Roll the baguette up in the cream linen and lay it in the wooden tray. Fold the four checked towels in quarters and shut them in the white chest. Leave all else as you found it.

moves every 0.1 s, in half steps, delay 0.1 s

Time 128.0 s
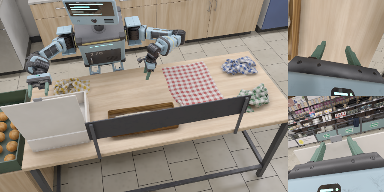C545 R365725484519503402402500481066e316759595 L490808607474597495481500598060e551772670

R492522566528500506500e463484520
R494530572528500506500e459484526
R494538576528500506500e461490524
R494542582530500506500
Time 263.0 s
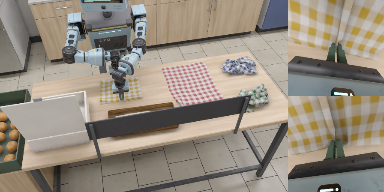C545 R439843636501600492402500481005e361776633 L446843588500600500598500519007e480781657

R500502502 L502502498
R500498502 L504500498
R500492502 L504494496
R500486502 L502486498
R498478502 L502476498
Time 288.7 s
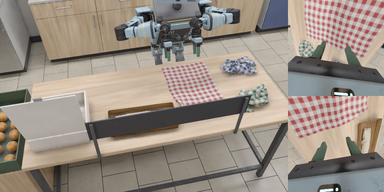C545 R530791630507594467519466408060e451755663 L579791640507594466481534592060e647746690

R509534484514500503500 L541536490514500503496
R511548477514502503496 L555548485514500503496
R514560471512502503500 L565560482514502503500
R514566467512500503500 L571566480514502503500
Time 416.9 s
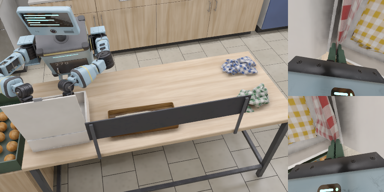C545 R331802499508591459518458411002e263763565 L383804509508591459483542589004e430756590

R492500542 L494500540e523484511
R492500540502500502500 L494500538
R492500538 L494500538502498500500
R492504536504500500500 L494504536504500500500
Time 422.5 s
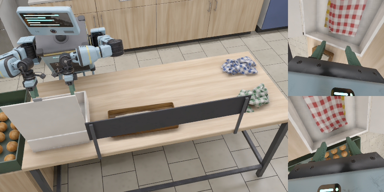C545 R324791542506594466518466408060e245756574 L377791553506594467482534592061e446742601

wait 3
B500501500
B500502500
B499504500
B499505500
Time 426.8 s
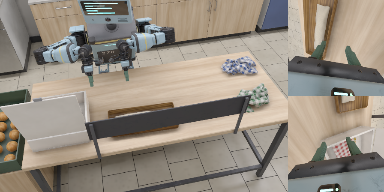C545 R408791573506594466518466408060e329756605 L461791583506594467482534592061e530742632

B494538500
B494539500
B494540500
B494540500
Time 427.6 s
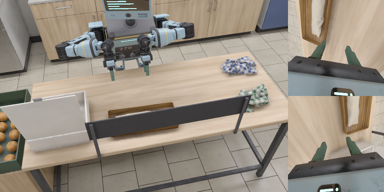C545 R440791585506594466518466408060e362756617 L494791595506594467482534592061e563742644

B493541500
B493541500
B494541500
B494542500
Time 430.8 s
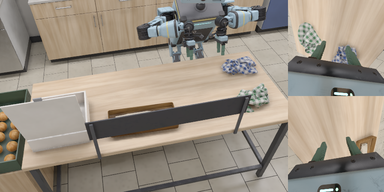C545 R569791632506594466518466408060e492756665 L622791642506594467482534592061e692742691

B496530500
B496529500
B496528500
B496527499
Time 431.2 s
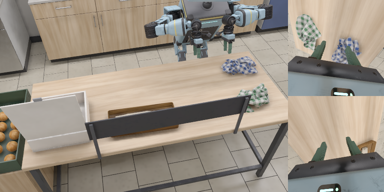C545 R581791637506594466518466408060e504756669 L635791647506594467482534592061e705742696

B496527499
B496526500
B496524501
B496523500
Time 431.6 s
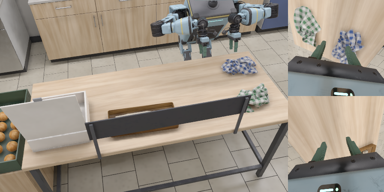C545 R594791641506594466518466408060e515756673 L647791651506594467482534592061e716742700

B496523500
B497522500
B497521500
B497519500
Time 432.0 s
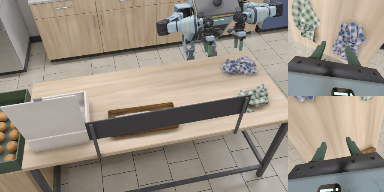C545 R603791645506594466518466408060e525756677 L657791655506594467482534592061e726742703

B497518500
B497517500
B497517500
B498516500
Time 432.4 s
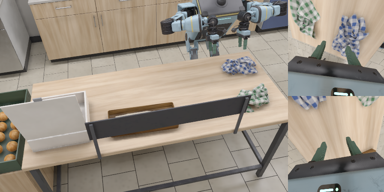C545 R611791647506594466518466408060e533756680 L664791658506594467482534592061e733742706

B498514500
B498513500
B498512500
B498510500
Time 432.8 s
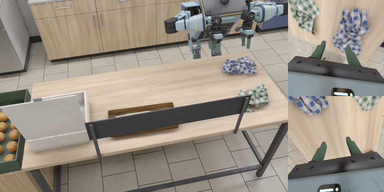C545 R617791650506594466518466408060e539756682 L670791660506594467482534592061e739742708

B499509500
B499509500
B499507500
B499506500
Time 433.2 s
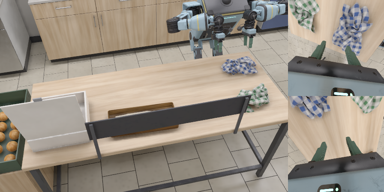C545 R621791651506594466518466408060e543756683 L674791661506594467482534592061e743742710

B499505500
B499504500
hold
B500501500
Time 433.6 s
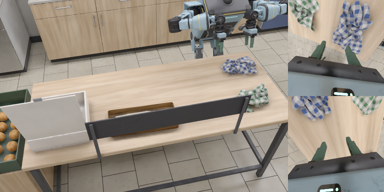C545 R623791652506594466518466408060e545756684 L676791662506594467482534592061e746742711

hold
hold
hold
R504508500510500503497 L506502502502500500500
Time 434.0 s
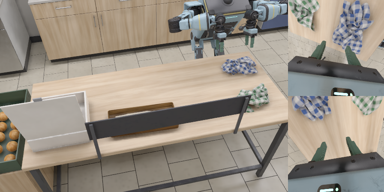C545 R624791652506594466518466408060e545756684 L677791662506594467482534592061e746742711

R510516499522500503496 L512504503506500500500
R520528493526500505500 L522508503508500502500
R529538488526500505500 L530510506506500502500
R535548482526500505500 L540512508506500500500
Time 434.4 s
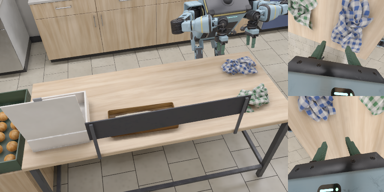C545 R626794651504598479518478404056e549757682 L679792663505595470482531594061e748743711

R539552480526500503496 L544512508506500500500
R543558478526500503500 L545514510506500500500
R545560478524500505500 L547514511508500502500
R543558478524500505500e569524480 L548514509508500502500e535510522
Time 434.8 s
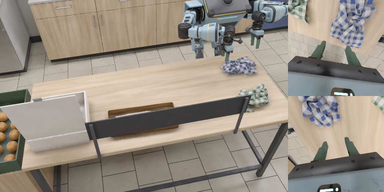C545 R634806648500600499519499402052e562763675 L688794665505596474482527595061e755746714

R541554478524500505496e569524484 L546514508506500500500
R537548480524500503500e571526486 L540512508506500500500
R531542486526500503500 L534510508506498500500
R521528491524500503500 L524506505506498500500
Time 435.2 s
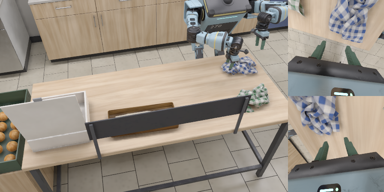C545 R643818643496598518519519404048e577768671 L698797666504598479482521596061e763749719

R512518497522500505500 L516506503506500500500
R506506498514500503500
R502502500506500500497 L502500500502500500500
R500500500500500500500
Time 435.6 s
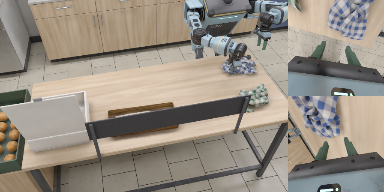C545 R647822642494594534518535408048e588772671 L702798667504598483481518597061e765750720

hold
hold
hold
L498508508504500502497
R500504500 L495518518508500502493
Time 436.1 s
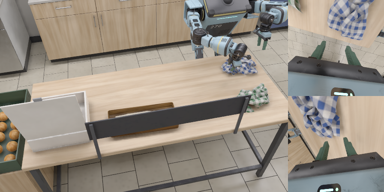C545 R647822642493594534518534408045e588772671 L702798667504599483481517597061e765750720

R500508500 L494532532508500502500
R500512502 L492544542508500500497
R500516502 L489554549510500501500
R500518502 L487558551510500503497
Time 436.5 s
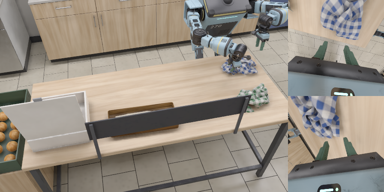C545 R647823642494594534518534408045e588773671 L701803672502599488481512597050e766753720

R500520502 L487560551510500503500e510522503
R500522504 L487556549510500503497e506520500
R500522504 L490550544510500503500e502520498
R500522504 L492544536508500502500
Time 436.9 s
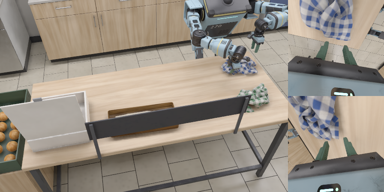C545 R647828643493594534518534408045e587776671 L698817684501600496481504598045e768758721

R500530508e496510500 L493538526506500500500
R497534510 L493530516
R497534510 L495524512
R498526508 L498518508
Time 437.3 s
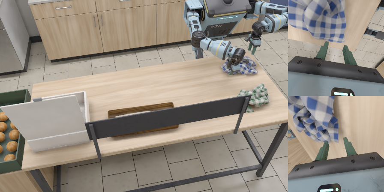C545 R646834645493594534518534408045e586778671 L696826690500600500481500598045e768762720

R500514504 L498508504
hold
hold
hold
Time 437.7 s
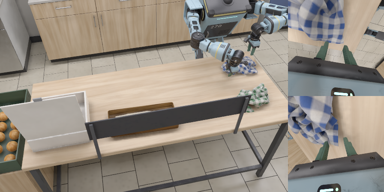C545 R646838646494594534518534408045e585780671 L696828692500600500481500598045e768763720

L500512500
L502524500
L504538500
L504548502
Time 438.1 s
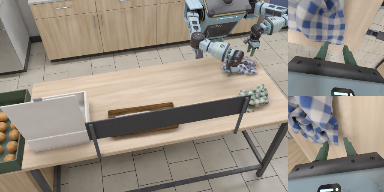C545 R646838646494594534518534408045e585780671 L696832692500600500481500598045e768765719

L502548502
L502540500
L502528500
L500518500
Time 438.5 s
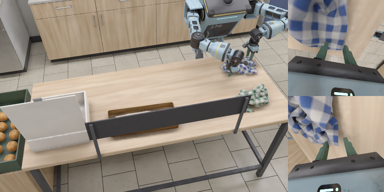C545 R646838646494594534518534408045e585780671 L697841692500600500481500598045e768771719

L500512500
L500508500
L500506500
hold
hold
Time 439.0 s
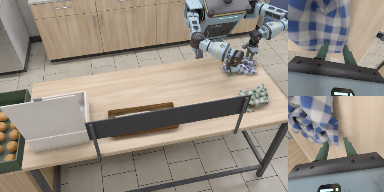C545 R646838646494594534518534408045e585780671 L697843692500600500481500598044e768772719

R498500500500500500493 L502506500500500500490
R498500500500500500485 L502506500500500500490
R498500498 L502506500500500500490
R498500498 L504506500
hold
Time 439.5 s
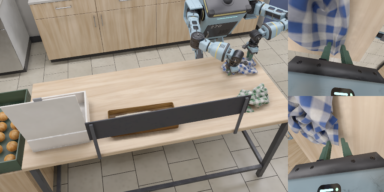C545 R646838646494594534518534408030e585780671 L697843692500600500481500598029e768772719

R500500500500500500492 L502506500500500500492
R500500500 L504506500
R498500500500500500490 L504506500500500500492
R498500500500500500490
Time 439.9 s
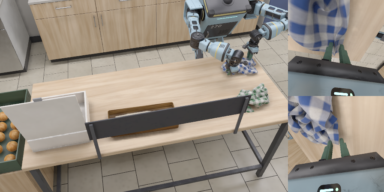C545 R645838646494594534518534408022e585780671 L697843692500600500481500598020e769772719

R498502498500500500494 L504506502502500500494
R498502498500500500494 L506506502502500498494
R498500500500500500494
L504506500500500500495
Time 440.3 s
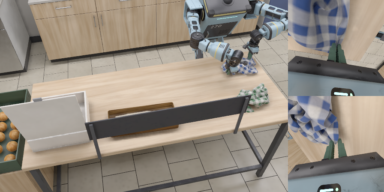C545 R645838645494594533518534408012e584780671 L697843692500600500481500598004e769772719

R500500500500500500495
R502500498
hold
hold
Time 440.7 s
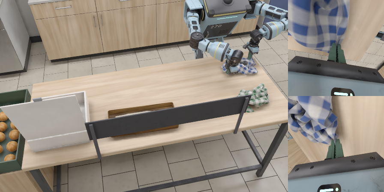C545 R645838646494594533518534408002e584780671 L698843692499600500481500598003e769772720

R500500500
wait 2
R500490500496500500500 L502494500
R498476502492500500500 L502482500e498482500
R494462504488500497500 L500466498
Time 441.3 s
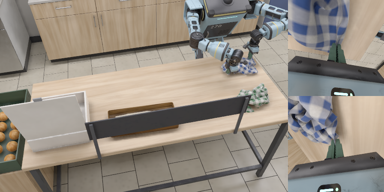C545 R645836645494595531518532407002e583780671 L698842692500600500481500598003e769772720

R492456506488500497500 L500456496498500500500
R488454505484500497500 L502450492494500498500
R483456509480500497500e452464507 L507450488488500497500
R475452513476500495500 L511448487484500497500
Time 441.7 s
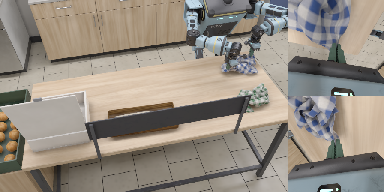C545 R643828646495597522519523404002e577775671 L698834691500600498481502598003e770767721

R469450516476500495500 L517444485482500497500
R463448518476500495500 L519440481484500495500
R461448520478500497500 L521440479484500495500e509464521
R457446516476500497500 L523438479484500497500e513462527
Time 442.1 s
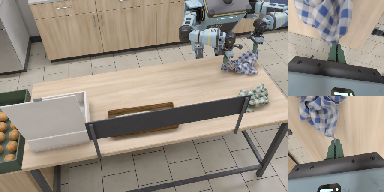C545 R637817649499600504519504402002e564767674 L701822687503599486481514597003e772761724

R457446514476500495500 L525438479484500497500
R462444508476500495500 L523438479484500497500
R464442500476500497500 L523436477482500495500
R464442496476500497500 L525434477480500495500
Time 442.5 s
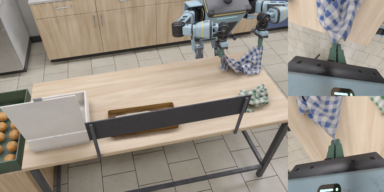C545 R626803652503599483519483403002e551762680 L707806682505596473482528594003e775754730

R462438492474500495500 L525430475478500495500
R462430490472500494500e456472534 L527424473478500497500
R461424488472500494500 L530420472478500497500
R461426488472500494500 L530420472478498495500e507474526
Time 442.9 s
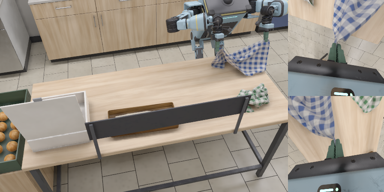C545 R619791650507594467518466408002e542757686 L712792677508591460483541590003e777749735

R463428488472500496500 L528422471478500495500e503474524
R467434488472500496500 L525430473478500495500
R471444488474500495500 L523440477478500495500
R480458491474500495500 L517456481478500495500
